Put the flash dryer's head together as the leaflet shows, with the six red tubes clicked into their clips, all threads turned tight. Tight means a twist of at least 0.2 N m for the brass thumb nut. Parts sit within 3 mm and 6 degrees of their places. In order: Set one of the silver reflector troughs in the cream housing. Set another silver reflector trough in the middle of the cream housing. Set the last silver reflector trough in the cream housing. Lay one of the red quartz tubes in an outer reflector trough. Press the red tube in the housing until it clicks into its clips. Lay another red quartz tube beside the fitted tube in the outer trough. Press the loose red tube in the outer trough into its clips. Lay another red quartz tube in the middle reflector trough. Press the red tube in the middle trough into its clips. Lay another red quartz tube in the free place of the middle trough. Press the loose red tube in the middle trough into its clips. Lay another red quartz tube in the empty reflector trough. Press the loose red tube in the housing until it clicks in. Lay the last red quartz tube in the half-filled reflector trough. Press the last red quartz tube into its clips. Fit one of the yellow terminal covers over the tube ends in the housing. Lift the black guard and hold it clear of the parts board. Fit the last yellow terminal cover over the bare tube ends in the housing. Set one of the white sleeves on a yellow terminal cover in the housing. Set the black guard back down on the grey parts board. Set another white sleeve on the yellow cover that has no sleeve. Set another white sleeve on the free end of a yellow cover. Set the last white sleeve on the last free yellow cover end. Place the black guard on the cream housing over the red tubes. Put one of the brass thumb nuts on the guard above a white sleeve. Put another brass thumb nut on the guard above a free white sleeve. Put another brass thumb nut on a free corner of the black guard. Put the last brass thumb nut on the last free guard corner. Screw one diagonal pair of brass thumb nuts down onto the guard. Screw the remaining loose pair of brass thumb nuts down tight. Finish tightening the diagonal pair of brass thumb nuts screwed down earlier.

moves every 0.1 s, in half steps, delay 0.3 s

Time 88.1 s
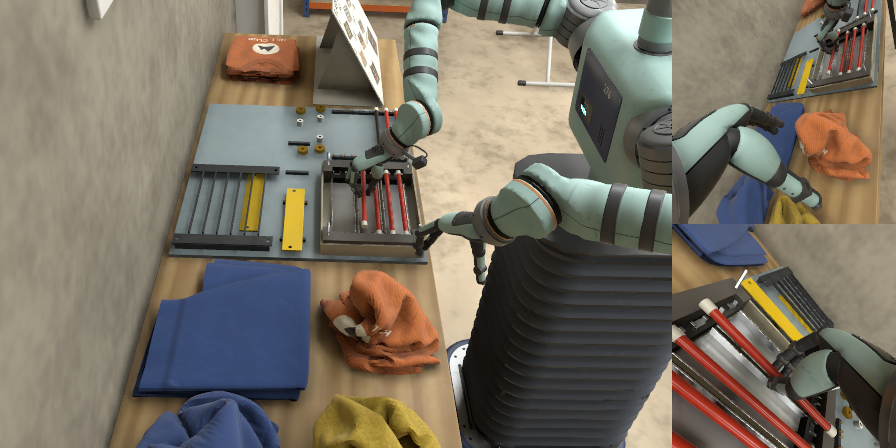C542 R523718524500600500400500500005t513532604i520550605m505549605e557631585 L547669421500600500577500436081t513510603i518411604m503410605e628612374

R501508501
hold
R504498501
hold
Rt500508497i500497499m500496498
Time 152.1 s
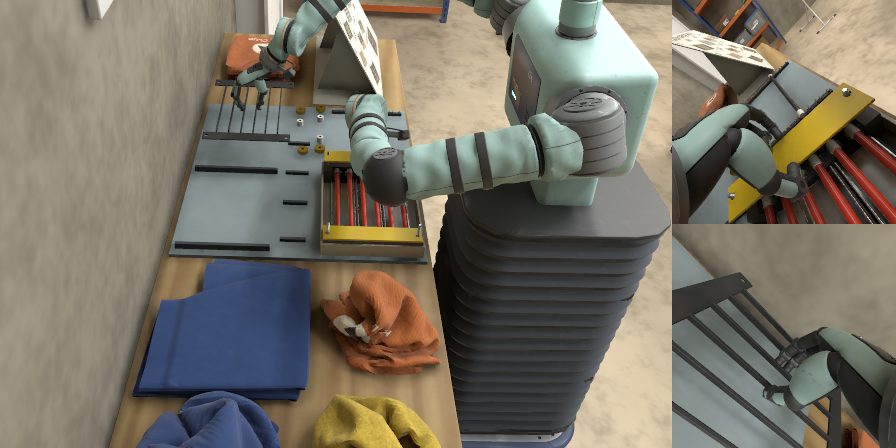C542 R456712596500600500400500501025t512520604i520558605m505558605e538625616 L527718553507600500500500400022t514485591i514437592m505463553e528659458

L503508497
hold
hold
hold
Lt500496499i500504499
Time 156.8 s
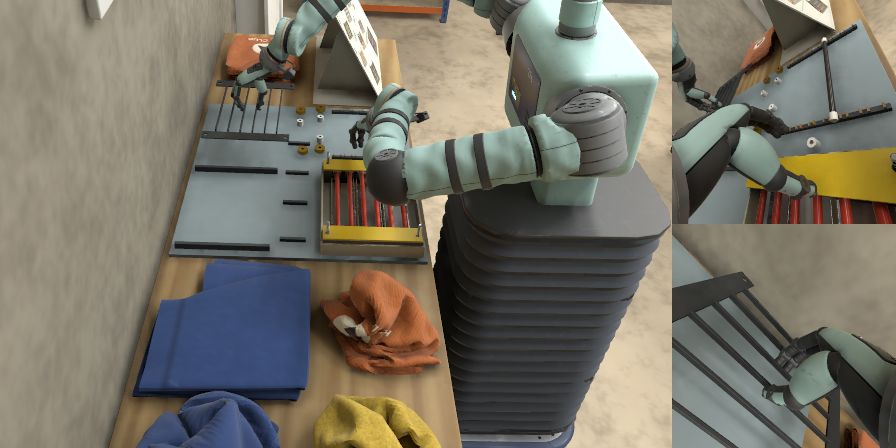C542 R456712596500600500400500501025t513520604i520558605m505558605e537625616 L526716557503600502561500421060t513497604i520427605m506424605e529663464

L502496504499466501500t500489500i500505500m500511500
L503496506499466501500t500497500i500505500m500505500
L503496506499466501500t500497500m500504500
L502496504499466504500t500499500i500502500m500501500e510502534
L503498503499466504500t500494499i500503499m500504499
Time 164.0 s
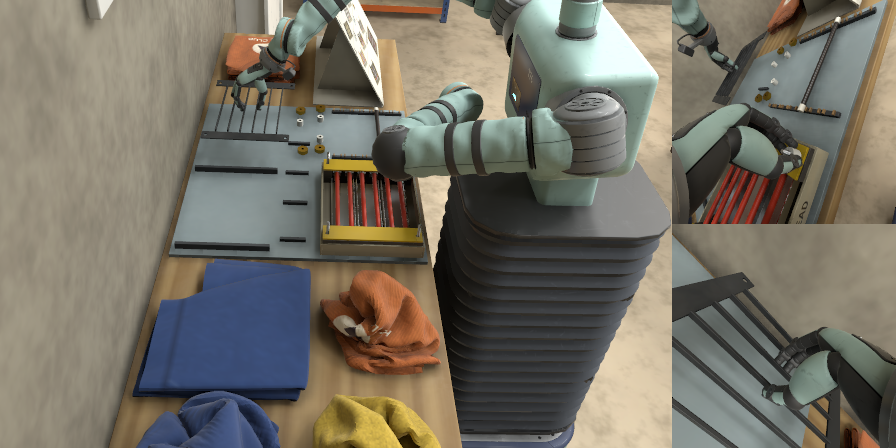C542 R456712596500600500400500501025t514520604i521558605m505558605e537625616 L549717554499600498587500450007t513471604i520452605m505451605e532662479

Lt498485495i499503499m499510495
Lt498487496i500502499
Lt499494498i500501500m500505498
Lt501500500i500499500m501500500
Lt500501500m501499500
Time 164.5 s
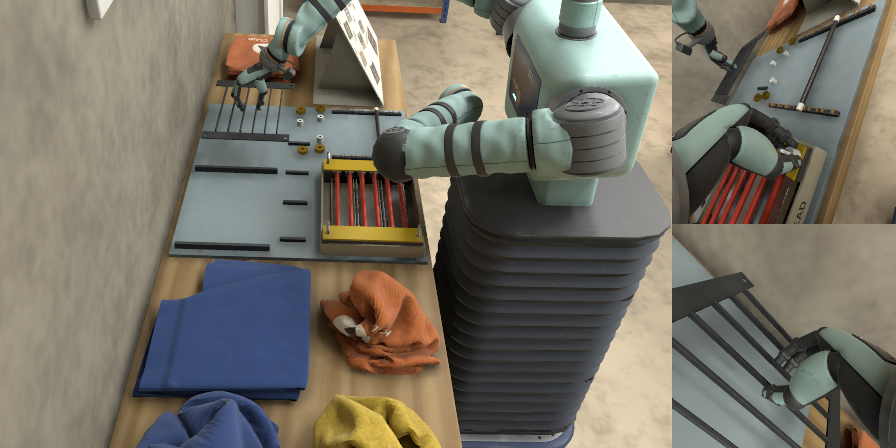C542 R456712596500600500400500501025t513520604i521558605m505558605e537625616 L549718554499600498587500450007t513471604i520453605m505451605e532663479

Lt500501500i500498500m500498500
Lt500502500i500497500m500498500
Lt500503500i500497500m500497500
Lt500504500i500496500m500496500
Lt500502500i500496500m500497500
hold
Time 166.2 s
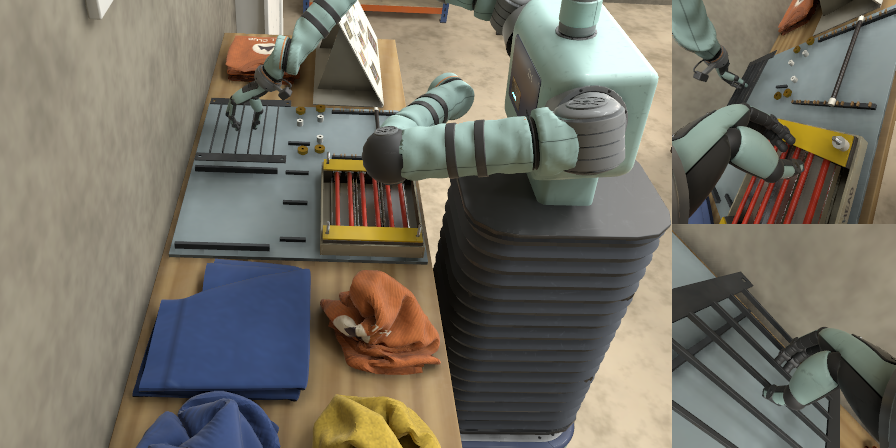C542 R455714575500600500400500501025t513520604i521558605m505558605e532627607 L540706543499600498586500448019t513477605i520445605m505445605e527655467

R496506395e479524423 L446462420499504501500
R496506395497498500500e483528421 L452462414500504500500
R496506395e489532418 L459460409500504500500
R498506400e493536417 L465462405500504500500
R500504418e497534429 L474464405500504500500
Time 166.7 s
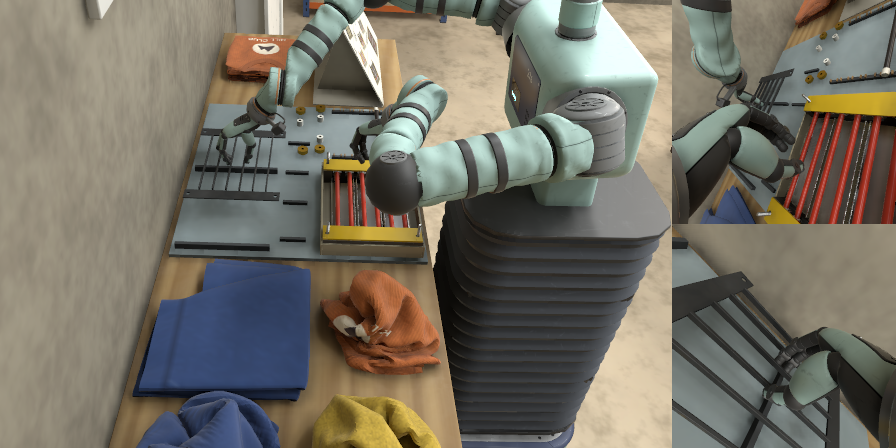C542 R453718546500600499400500501025t513520604i521558605m505558605e525632589 L523696521499600499583500445019t513477605i520445605m505445605e527647438

R501500441 L481464403500504500500
R502496472 L488466401500504500500
R503494494 L495466400500504500500
R503494503 L502468401
L505468401499502499500
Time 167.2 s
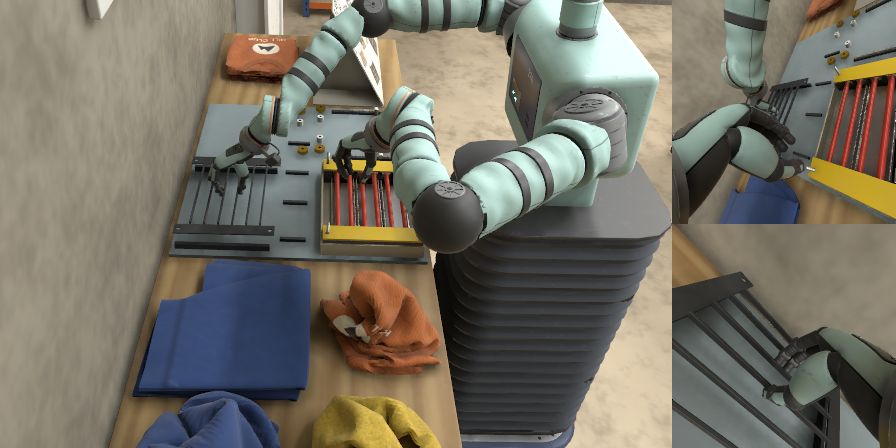C542 R452720524500600498400500500025t513520604i521558605m505558605e524639570 L515686494499600500581500441019t513477605i520445605m505445605e540637409

L506470399499504499500
L505470398
L506470399500504500500
L508470401
L506468399497504500500
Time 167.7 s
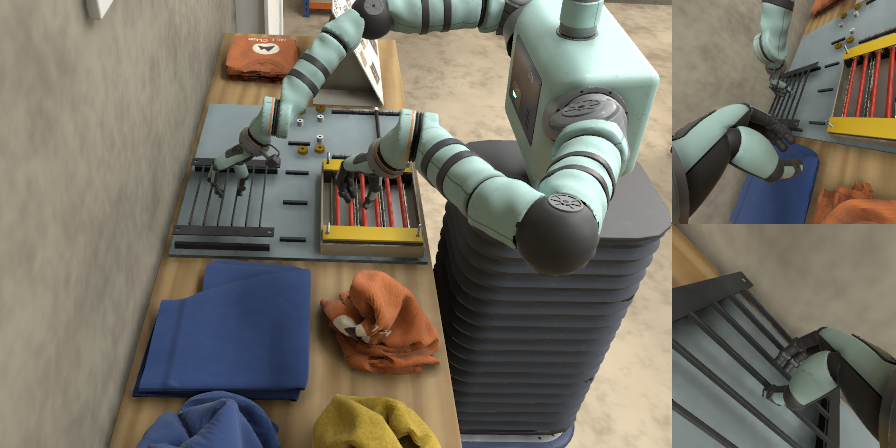C542 R452721524500600498400500500025t513520604i521558605m505558605e524640569 L515678463500600500579501439019t512477605i520445605m505445605e573623387

L505470404497504500500
L506474421
Rt502527490i498485495 L506480443500502500500
L505488472
hold
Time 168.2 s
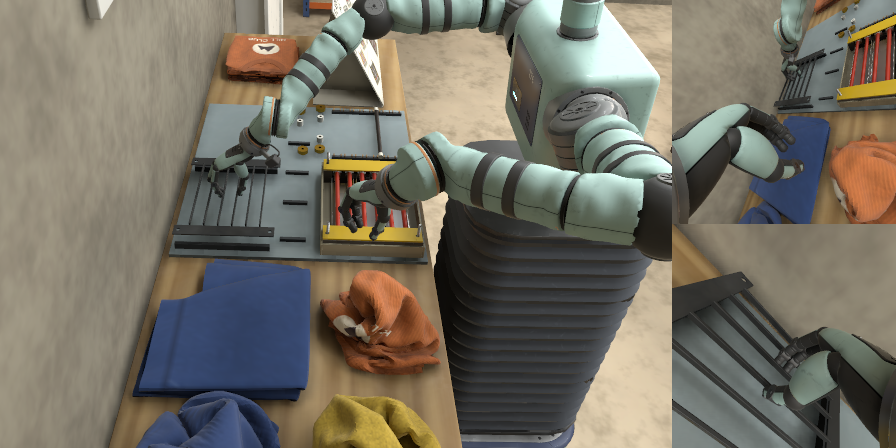C542 R452720524500600498400500500025t513520604i521558605m505558605e524640569 L516671439499600501577501437019t512477605i520445605m505445605e593614384

hold
hold
hold
hold
R503492506 L504498504
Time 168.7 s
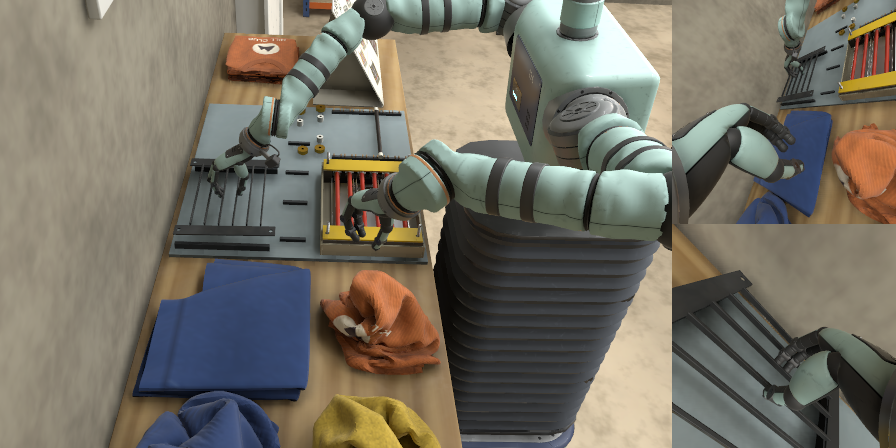C542 R452721524500600498400500500025t512520604i521558605m505558605e524640569 L517669433500600501577501436019t512477605i520445605m505445605e598611385

hold
hold
hold
R501506501503504500500 L503496503
R503518500506506500500
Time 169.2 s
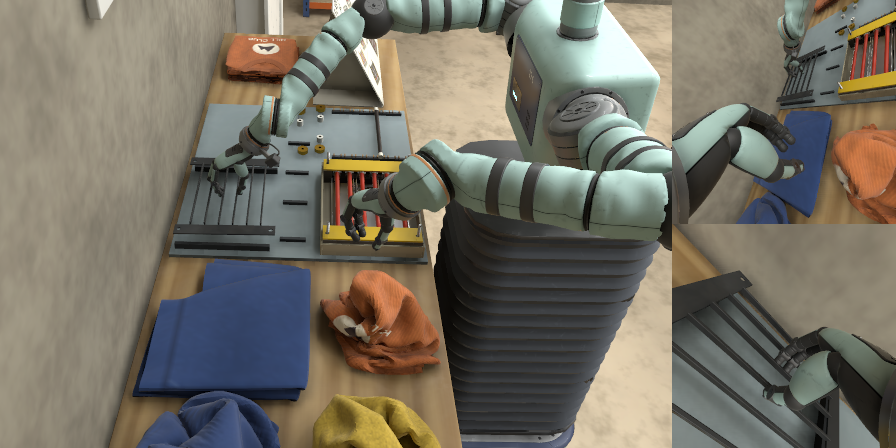C542 R452720524500600498400500500025t512520604i521558605m505558605e524640569 L517670433500600501577501436019t512477605i520445605m505445605e598611385

R503520500
R504514501
R503504503
hold
hold
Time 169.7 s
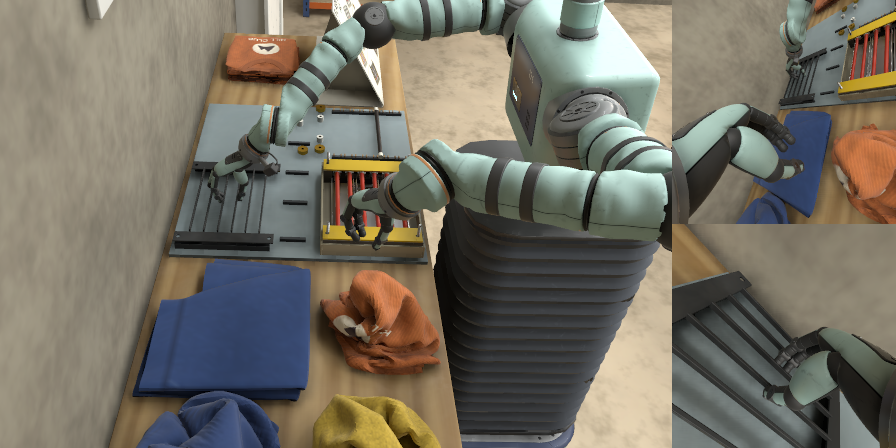C542 R451725524500600501400500503025t512520604i521558605m505558605e525644566 L517670433500600501577501436019t512477605i520445605m505445605e598611385

hold
R504496501t503521494i498489497m500490497
Rt501507499i499496499m500497499
Rt500499500i500501500m500501500
Rt500499500
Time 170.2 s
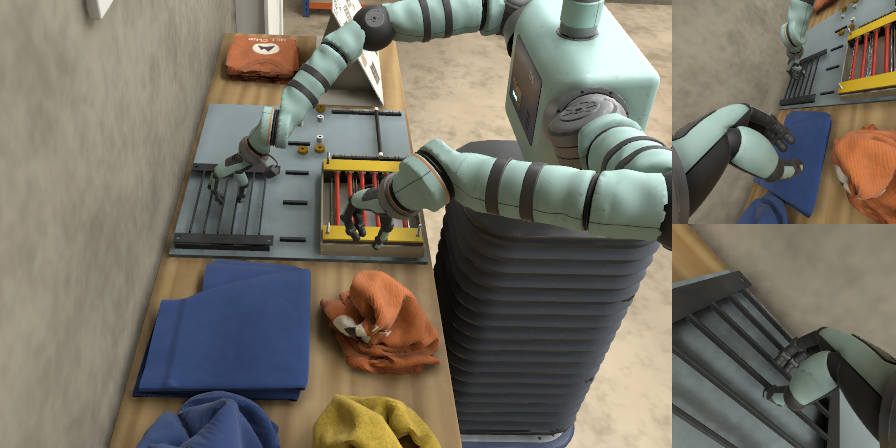C542 R451726524500600501400500503025t512520604i521558605m505558605e525645566 L517670433500600501577501436019t512477605i520445605m505445605e598611385

Rt500499500i500502500m500502500
R503496503t500499500i500502500m500502500
Rt500497500i500504500m500504500
Rt500497499i500502500m500502500
hold
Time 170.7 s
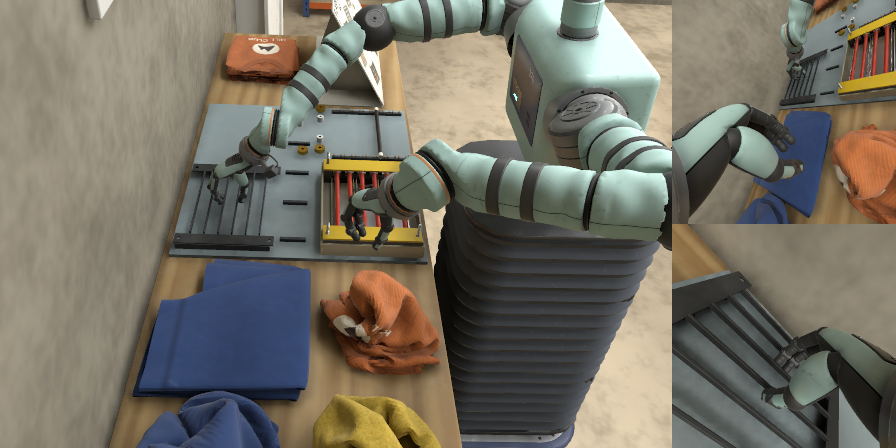C542 R451726524500600501400500503031t512517605i520560605m505561606e525645566 L517670433499600501577501436019t512477605i520445605m505445605e598611385

Rt500499500
hold
Rt501501501
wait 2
Rt500501500
R503490503
R506462508
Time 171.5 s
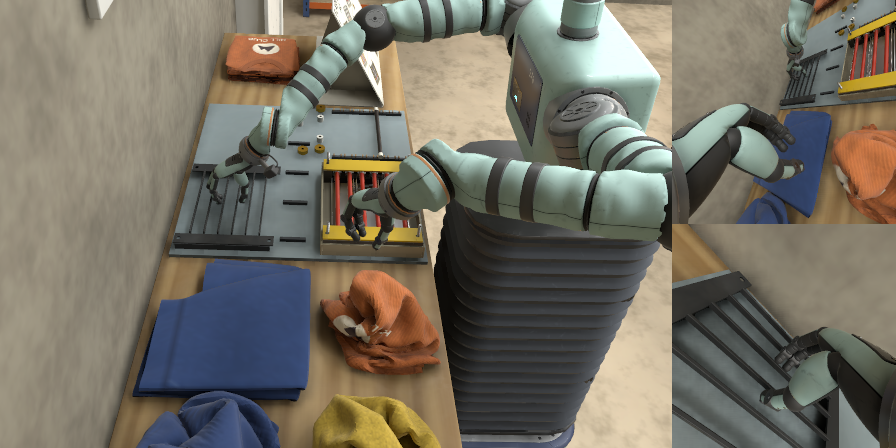C542 R451726524500600501400500503035t513515605i520563605m505563606e525645566 L517670433500600501577501436019t512477605i520445605m505445605e598611385

R511438518t500504500i500497500m500497500
R527446550t500504499i499499500m500498499e495432555
R545470580t501513497i499494499m500494498
R553488599t500503500i500497500m500496500
R553498601t500508498i500496499m500496499
R553502601t499497501i500500501m500500501
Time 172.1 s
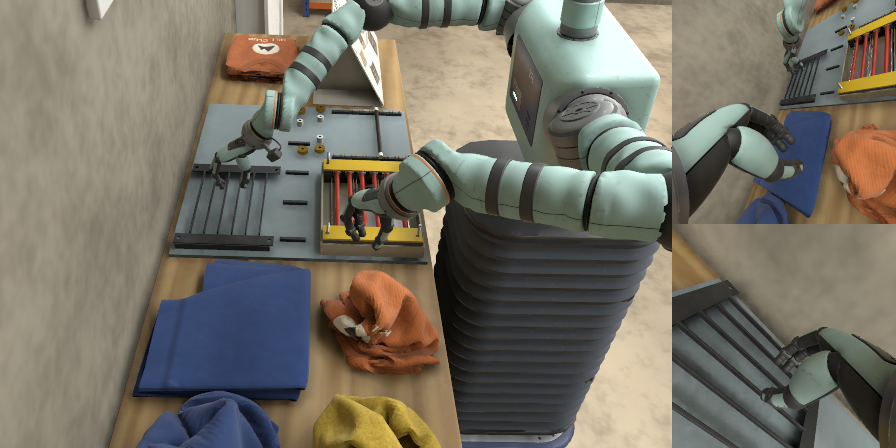C542 R454717529499600501400499503030t513518605i520561605m505561605e524634574 L517670433500600501577501436019t512477605i520445605m505445605e598611385

R555502600501498499500t500504499i500498499m500498499e529478587
R555502600t500496502i500500501m500501501e534482584
R555504603t500497501e541486585
R555502603499500499500t500496501
R553502601
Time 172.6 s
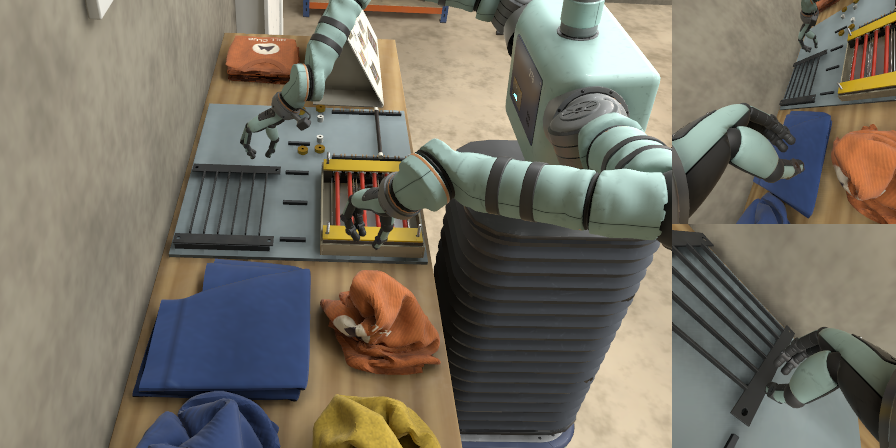C542 R467716555499600501400499502020t513525604i520557605m505557605e529625599 L517670434500600501577501436019t512477605i520445605m505445605e598611385

R552502600
R553504599501498499500
R553502599e562492560
R553500599e564492554
R552500597499500499500e567494549
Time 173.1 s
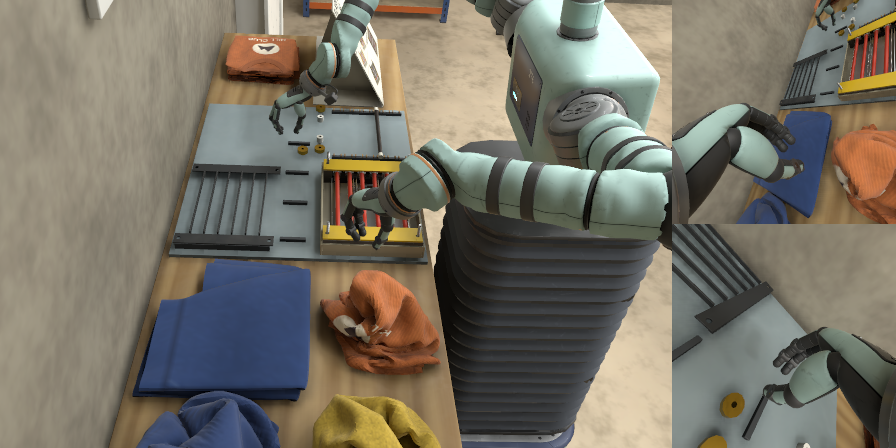C542 R483717585499600500400499502023t513521605i520557606m505558605e547623626 L517669434499600501577501436019t512477605i520445605m505445605e598611385

R550500593e567498543
R542502578e558506535
R530500556500498500500
R517500529
R506498508
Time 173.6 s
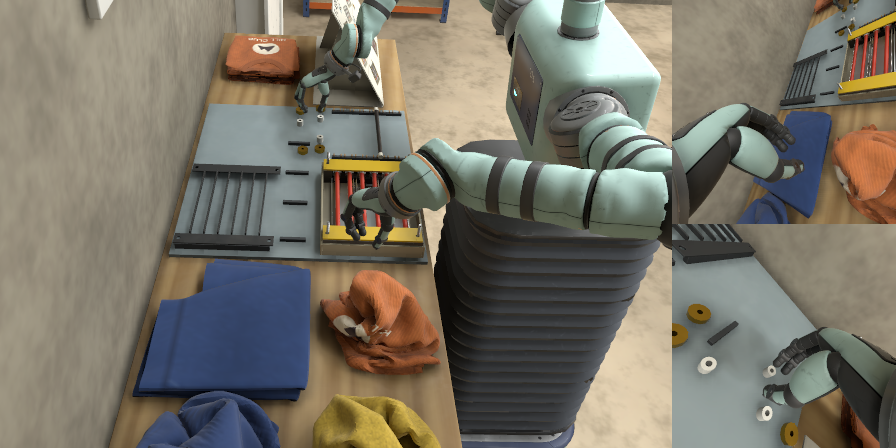C542 R495718609500600500400500501024t513521605i520557606m505558605e562621638 L517669434500600501577501436019t512477605i520445605m505445605e598611385

hold
hold
hold
hold
hold
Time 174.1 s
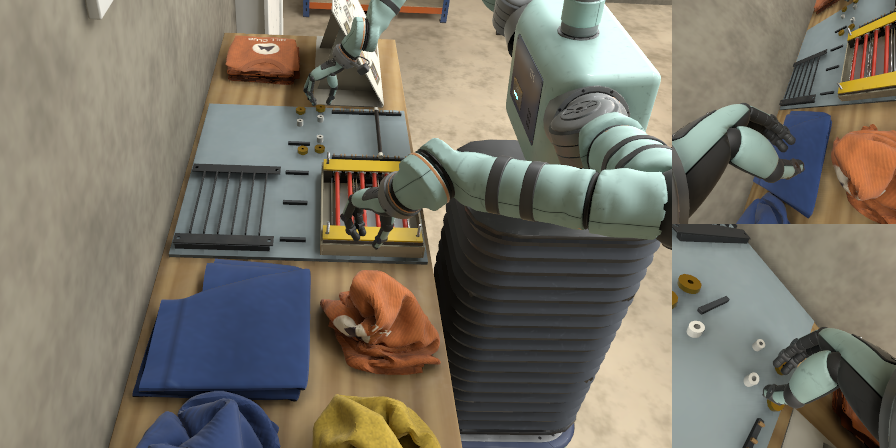C542 R499718617500600500400500500024t513521605i520557606m505558605e568621641 L517670434500600501577501436019t512477605i520445605m505445605e597611385

R500498500
hold
R501498499
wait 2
R503516491
R502532486
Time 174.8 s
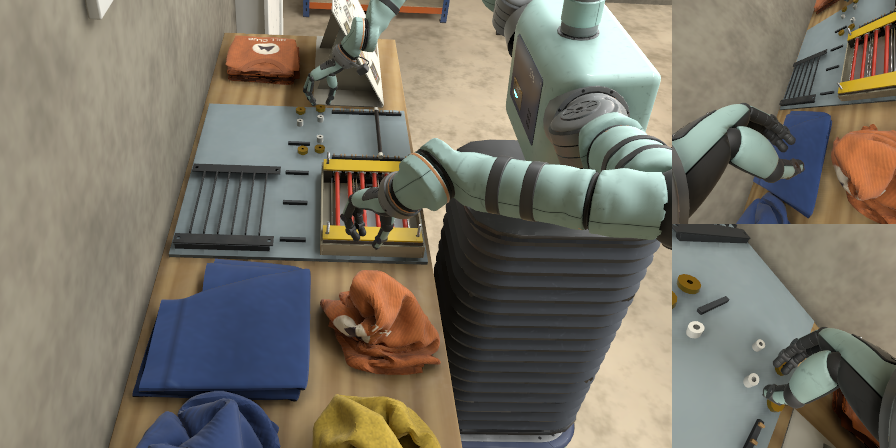C542 R499718617500600500400500500024t513521605i520557606m505558605e568621641 L517670434500600501577501436019t512477605i520445605m505445605e597611385

R502534489500502500500
R503528491
R503522494
R501518499
R501510499
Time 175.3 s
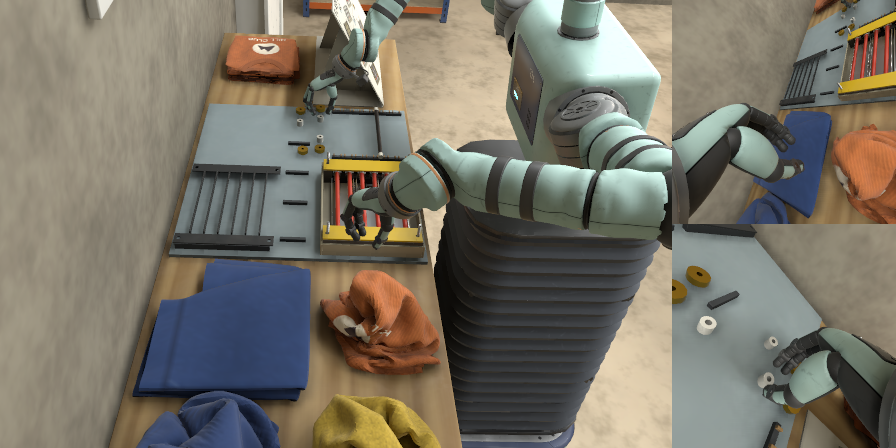C542 R499726614500600500400500501024t513521605i520557606m505558605e565627641 L517670434500600501577501436019t512477605i520445605m505445605e597611385

R503502500
hold
Rt500504500i500496500m500497500
Rt500506500i500493500m500495500
Rm500495500
Rt500505500i500493500m500495500
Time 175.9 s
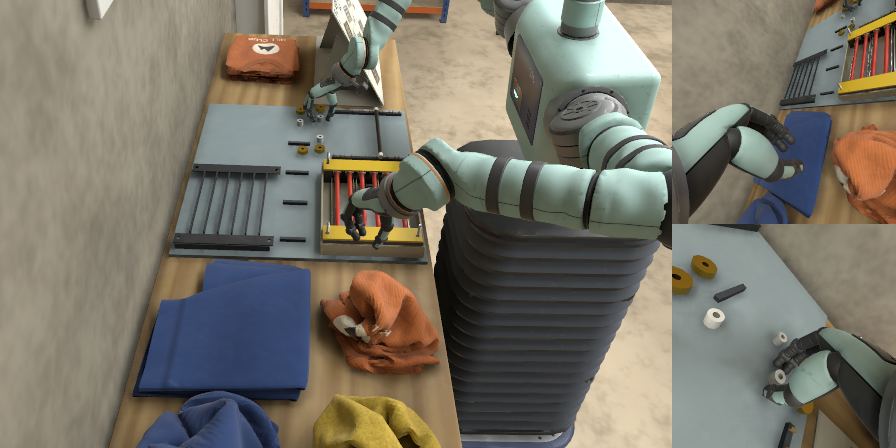C542 R499729614500600500400500501024t513521605i520557606m505558605e564630640 L517669434500600501577501436019t512477605i520445605m505445605e597611385

Rt500505500i500493500m500495500
Rt500505500i500493500m500495500
Rt500504499i499496499m500498499
Rt501511496i498494497m500495497
Rt502518492i498491495m500492495
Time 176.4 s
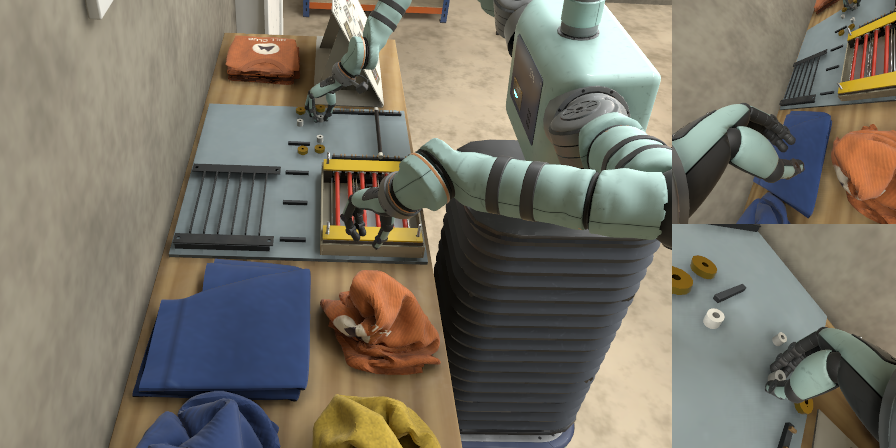C542 R499729614500600500400500501010t513527605i520549606m505551606e564630640 L517669434500600501577501436019t512477605i520445605m505445605e597611385

Rt502520492m500492496
Rt502521492i498492496m499489496
Rt502519493m499488495
Rm499487494
hold
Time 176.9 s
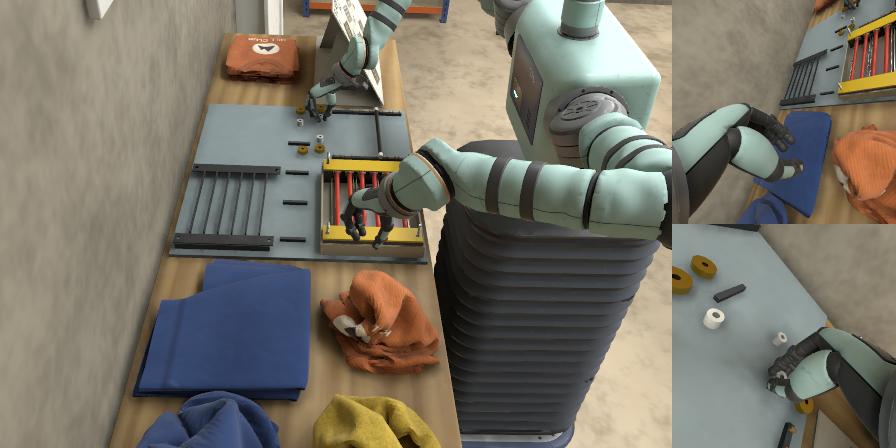C542 R499729614500600500400500501005t513530604i520544605m506551605e564630640 L517669434500600501577501436019t512477605i520445605m505445605e597611385

hold
R503462497
R502430489500498500500
R507426460500494500500e510450495
R510438427500490500500e495460490
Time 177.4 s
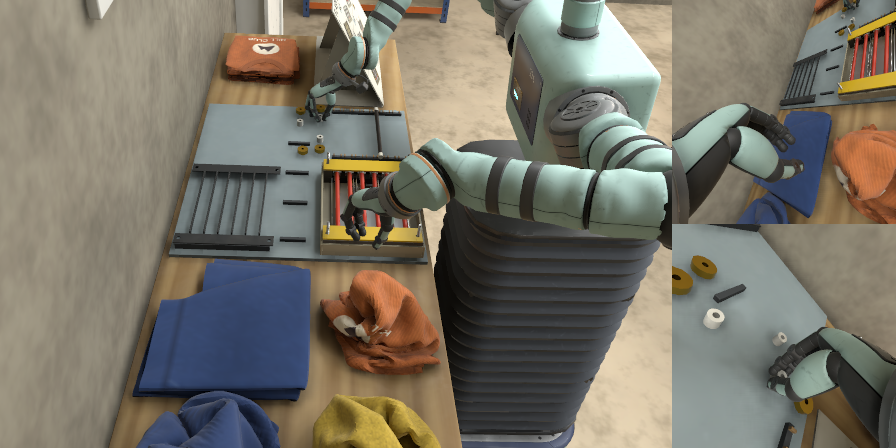C542 R499729614500600500400500501004t513531604i520544605m504551606e564630640 L517669434500600501577501436019t512477605i520445605m505445605e597611385

R514460406500488500500
R513478395500488500500
R515490393499486499500
R515490393499486499500e444504464
R519490392500486500500e439506460
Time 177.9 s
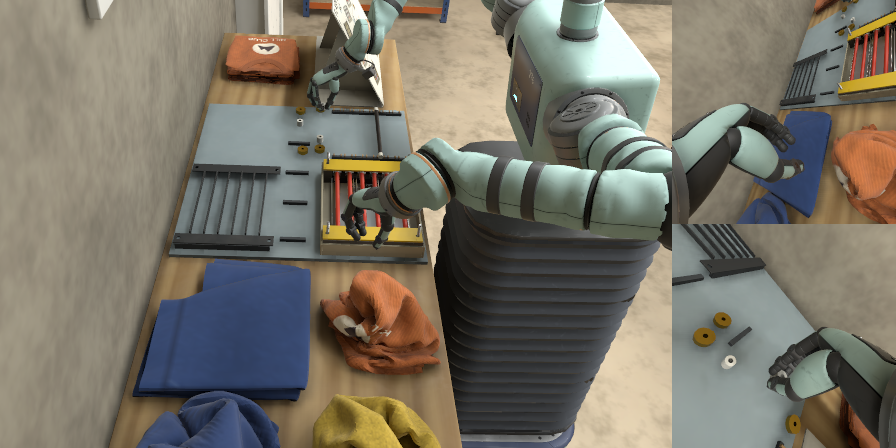C542 R501713597499600500400499493004t513531604i520544605m504551606e563620638 L517669434499600501577501436019t512477605i520445605m505445605e598612385

R523490393500486500500e442506457
R527490394500486500500t499517493i499496498m500486493e442510451
R533488397499486501500i501500500m501487494e443508444
R537488398497488500500t498514494i501503501
R543490401499488499500
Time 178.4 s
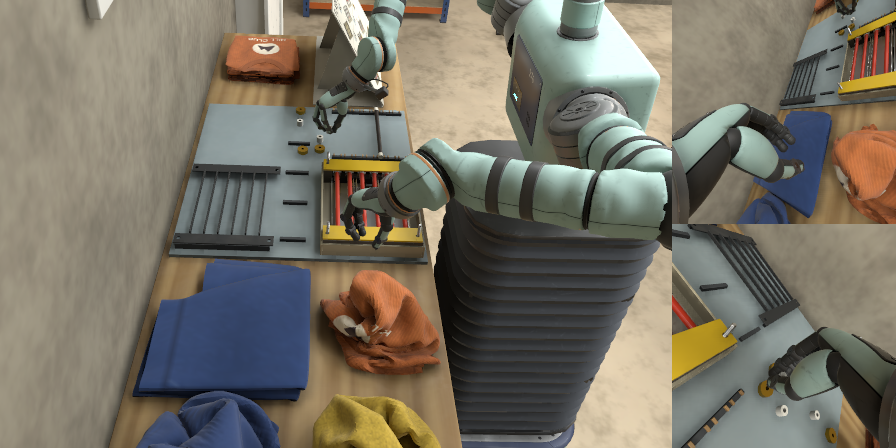C542 R505711570500600500402500482000t515533604i518539604m504552606e550621630 L517669434500600500577501436019t512477605i520445605m505445605e597611385

R549490403500488500500t497512495i501504502m499484493
R552490406500488500500e450510421
R556490407499488499500t497511496i499498499m498483492e454506414
R560490409497488500500e461512407
R563492411499488501500m499481490e465512405
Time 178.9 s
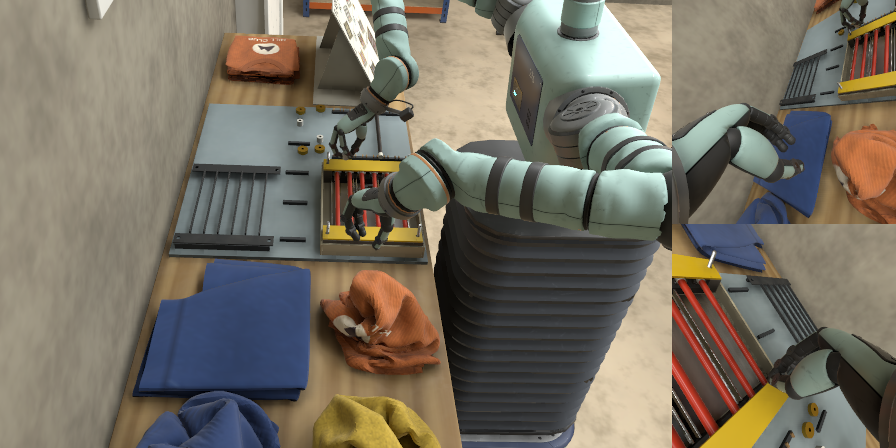C542 R516709542500600500405500470000t514535603i518537603m506555607e535624612 L517670434500600500577501436019t512477605i520445605m505445605e597611385

R565490413500488500500e474512396
R565490413500488500500e482510393
R565490413499488499500m500483492e492508391
R563490414499488499500
R559494419500490500500
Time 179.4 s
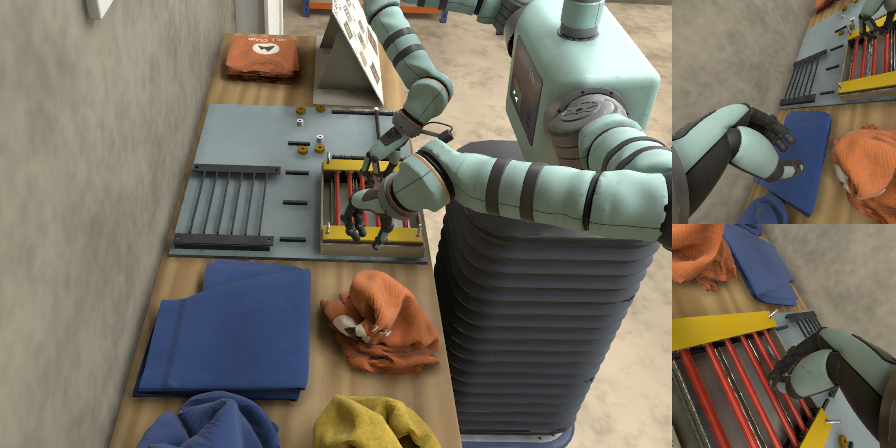C542 R532707517500600500408500460000t513534604i518536602m504554606e525627586 L517670433500600501577501436019t512477605i520445605m505445605e598611385

R545508440499492501500t498512495m501482491
R529522466
R514516488499498499500
Rt496506497i501502501m503486493
hold
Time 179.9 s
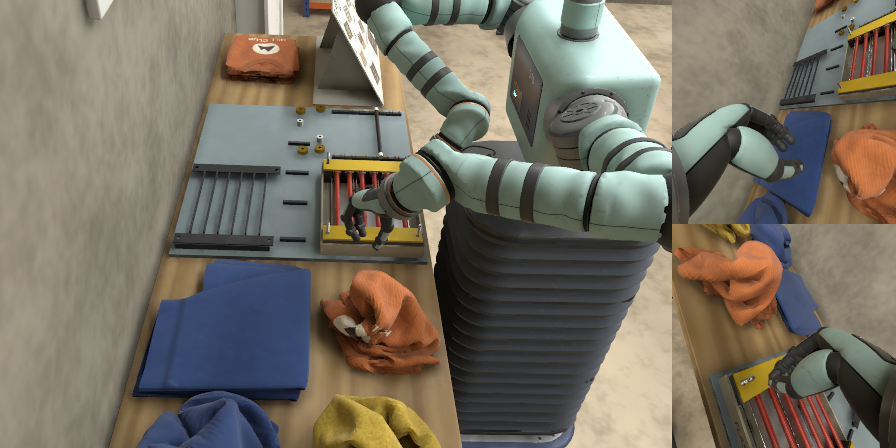C542 R548707495500600501413500451000t513534604i518536602m502552606e525630558 L517670433500600501577501436019t512477605i520445605m505445605e597611385

Rt495507497
Rt496509497
R501498501
hold
R502498504
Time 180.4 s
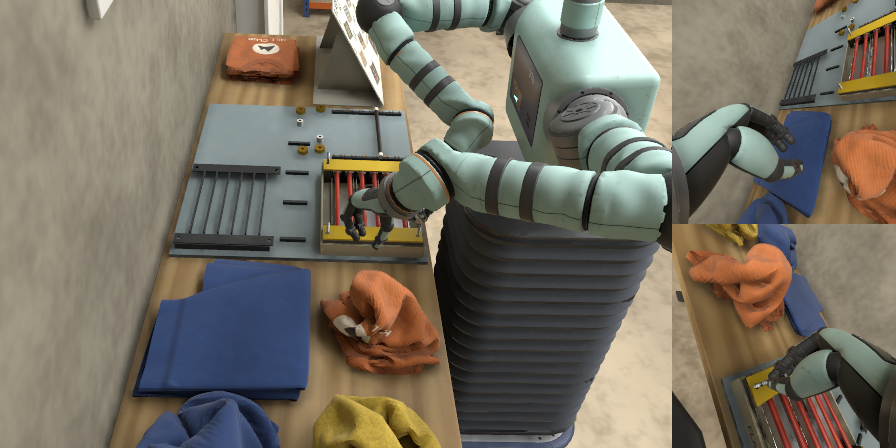C542 R549709493500600500413500450000t513532604i518536602m503552606e526632556 L517670434500600501577501436019t512477605i520445605m505445605e597611385

R502498504
hold
R501498501
hold
R485498508
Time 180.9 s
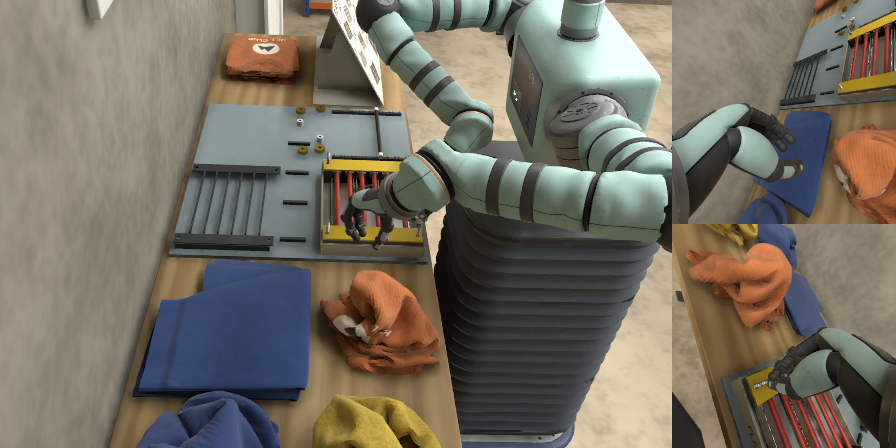C542 R549709493500600500413500450000t513532604i518536602m504552606e526632556 L517670433500600501577501436019t512477605i520445605m505445605e597611385

R453500519
R425502528
R406504536e493492578
R399504538e497492577
R399504538e501492566
R401504536499502501500t497512495i500501500m501485492e503496555
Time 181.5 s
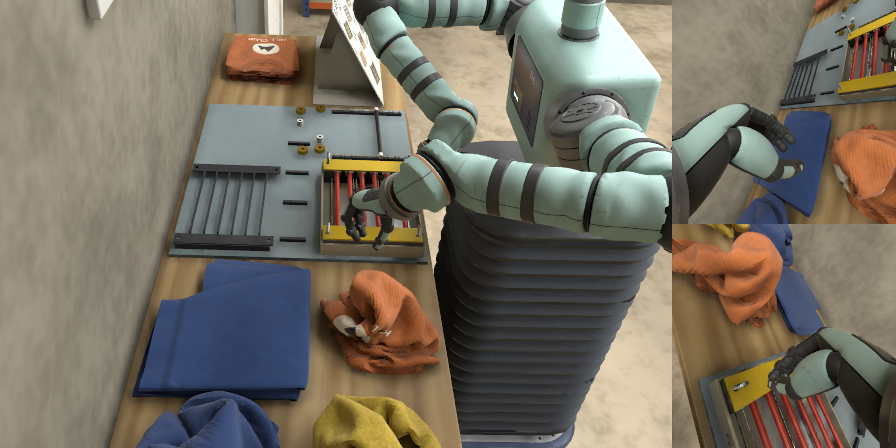C542 R539710496500600500413500450000t513532604i518536602m504552606e524632565 L517670433499600501577501436019t512477605i520445605m505445605e597611385

R399506535499506501500t497513495m501484492e503498544
R404512533500514500500t497514494i500501500m500485492
R412516530500526500500i500501501m499485492
R420516527500536503500
R429520524500538503500t500514495m499483492
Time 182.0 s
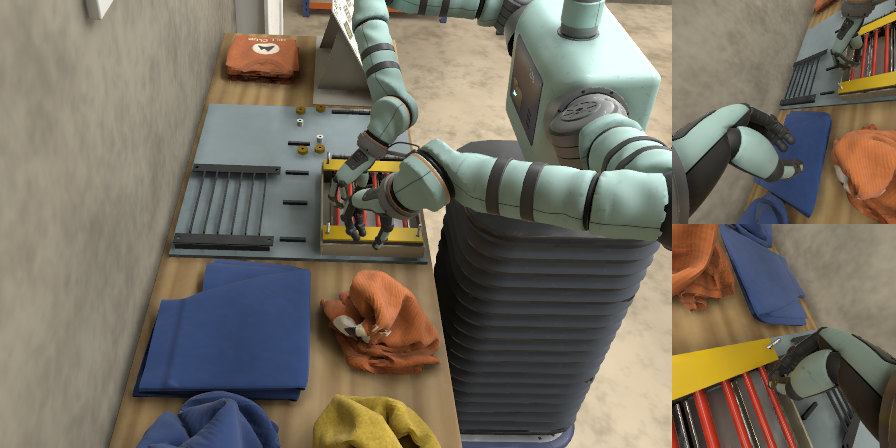C542 R511712506500600500412500452000t512532604i518535601m506553606e524630582 L517670433499600501577501436019t512477605i520445605m505445605e598611385

R444524519500532503500
R465534511499520501500t503513495m496483491e499528480
R483538506500510500500
R497536503t504514495m497483491
R501530501t503512496i501501500m500484492
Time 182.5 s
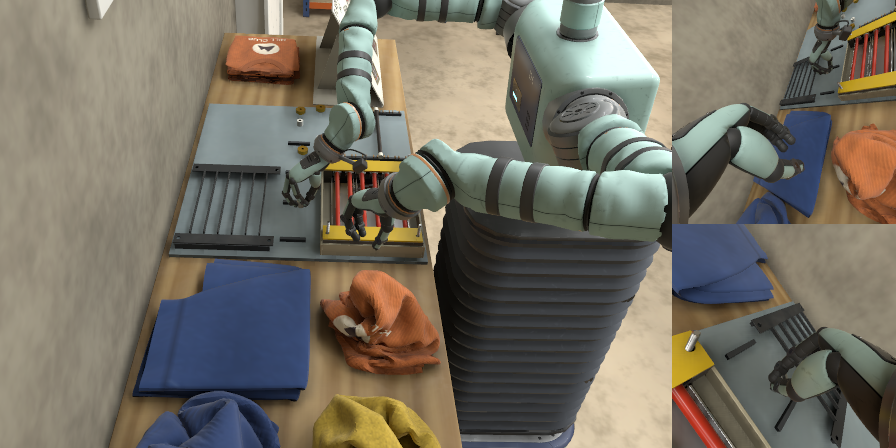C542 R489718513500600500402500479000t509532604i517535601m509553606e524636582 L517670433499600501577501436019t512477605i520445605m505445605e598611385

R503524500t502509497i501502501m500486494
R503514500m499486494
hold
R503498503i500502501
hold
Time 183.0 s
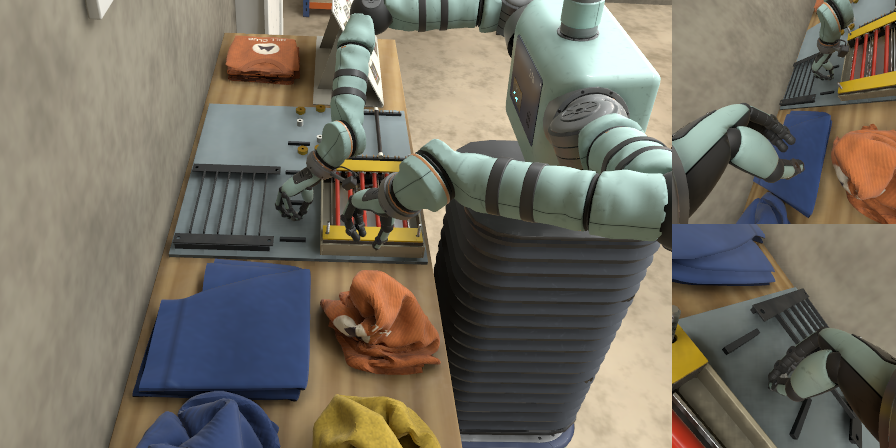C542 R487728513501600500401501483000t512531604i518536602m505552606e524643579 L517670433500600501577501436019t512477605i520445605m505445605e598611385

hold
Rt500505498i500501500m500493497
Rt499500500i501500500m500500501
Rt500499500i500501500m500501500
Rt500498500i500502500m500501499
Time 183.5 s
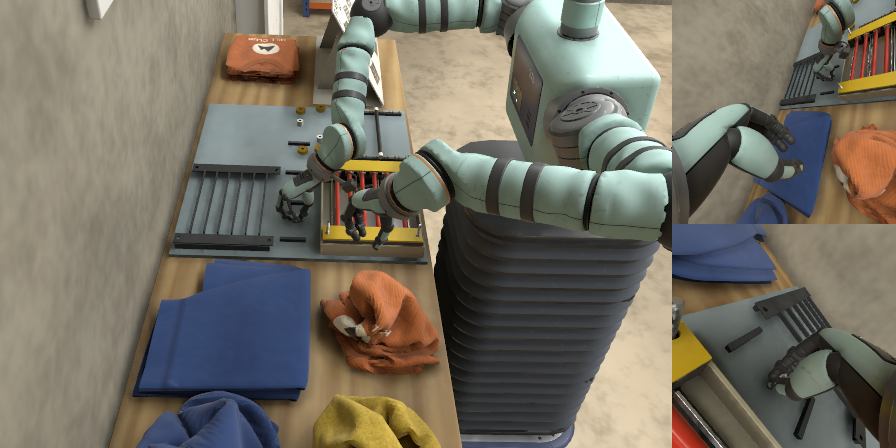C542 R487729513500600500401500483001t513531604i518537602m505552606e524644579 L517670433500600501577501436019t512477605i520445605m505445605e598611385

Rt500498500i500503500m500502499
Rt500497500i501504501m500502500
Rt500493500i502516502m500508499
Ri502520502m500508499
Ri501522502m501507499
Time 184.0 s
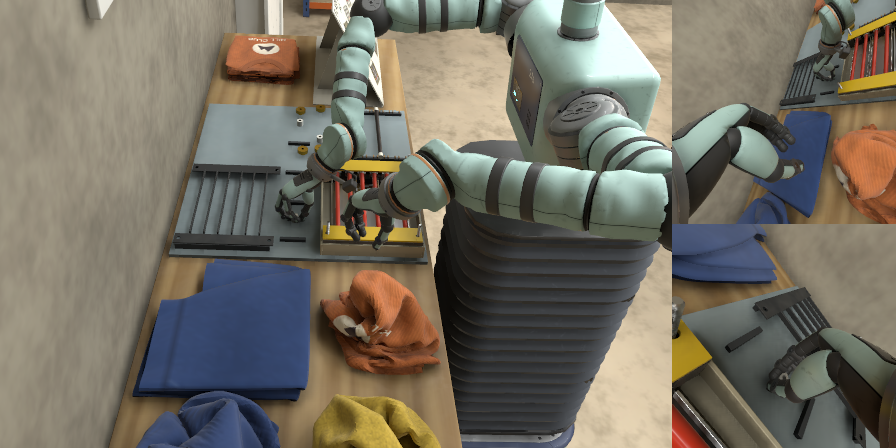C542 R487729513500600500401500483005t512529604i518537602m505555606e524644579 L517670433500600501577501436019t512477605i520445605m505445605e598611385

Ri500518501
Ri500506501m501498500
Ri500497501m500495500
Ri500493501m500494500
hold
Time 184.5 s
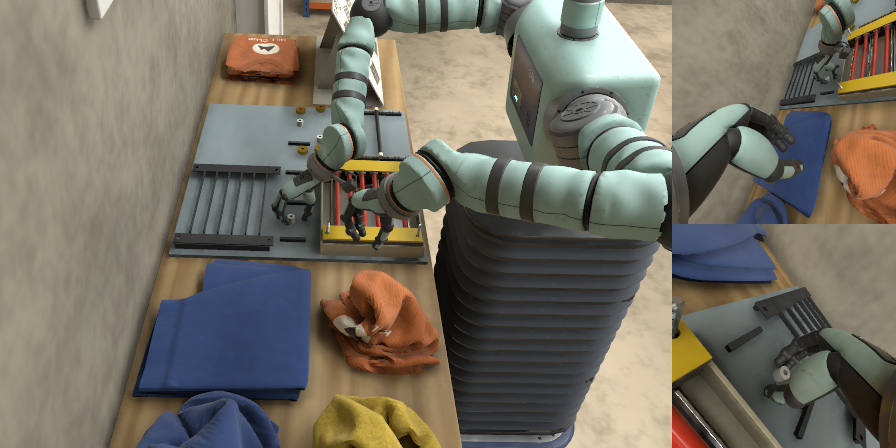C542 R487729513500600500401500483028t512522604i520562604m505564605e524644579 L517670433500600501577501436019t512477605i520445605m505445605e598611385

hold
hold
hold
R497496506
R493496507
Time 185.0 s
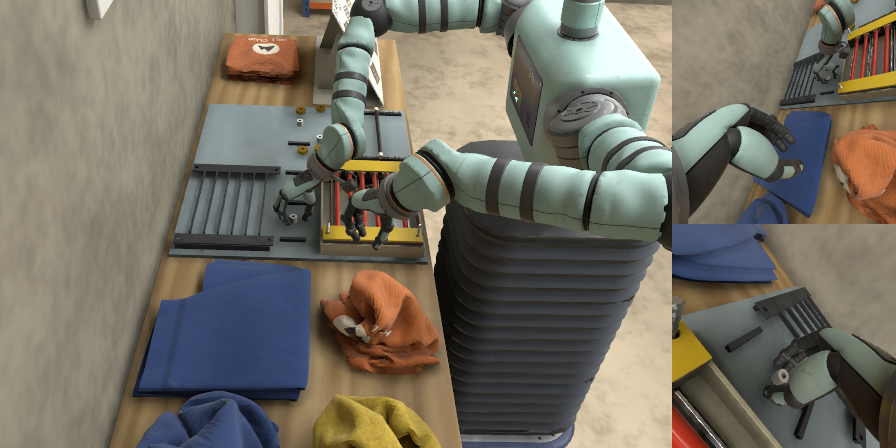C542 R487729513500600500401500483024t512521604i520558606m506558605e524644579 L517670433500600501577501436019t512477605i520445605m505445605e598611385

R495496506
R497496506
R499496504
hold
R501498501
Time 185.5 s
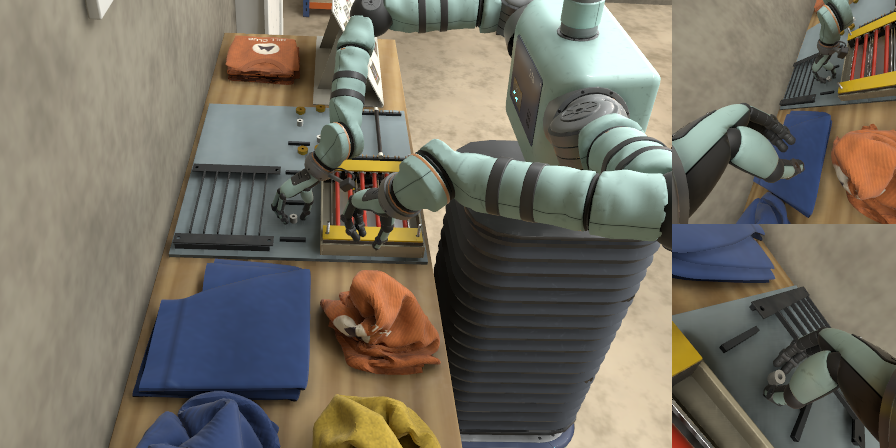C542 R486729514500600500401500483024t512521604i520557606m506558605e524644579 L517670433500600501577501436019t512477605i520445605m505445605e598611385

Rt500502500i500497500m500498500
Rt500504500i500494500m500496500
Rm500496500
Rt500504500i500494500m500496500
Rt500504500i500494500m500496500
Rt500504500i500494500m500495500
